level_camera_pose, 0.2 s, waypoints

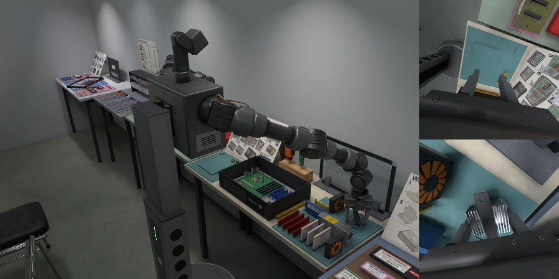R 586 1022 1273, 0 100 0, 98 0 -21, 70. L -64 823 1915, 0 100 0, 78 0 62, 43. Base. Camera 1054, -3 42 91, 100 7 0
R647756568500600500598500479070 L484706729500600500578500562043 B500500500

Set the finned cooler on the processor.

R647747568500600500598500479060
